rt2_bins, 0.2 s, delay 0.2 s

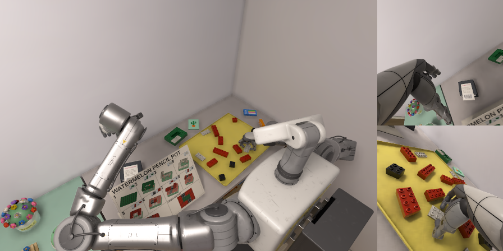R 451 -421 811, 0 0 -100, 93 38 0, 18, tips 16 27 122, 18 75 123, 7 47 80, -11 43 71. L 606 296 1238, 0 0 -100, -100 0 0, 104, tips 9 10 133, 25 -112 135, 6 -113 135, -11 -113 131. Base. Camera -77 470 1913, 57 -46 -68, -63 -78 -1

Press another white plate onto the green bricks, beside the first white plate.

0 128 128 128 128 128 128 236 129 131 128 129 126 128 128 128 128 128 128 128 128 128 128 128 128 128 0 128 128 128 128 128 128 128 128 128 128 128 128 128 128 128
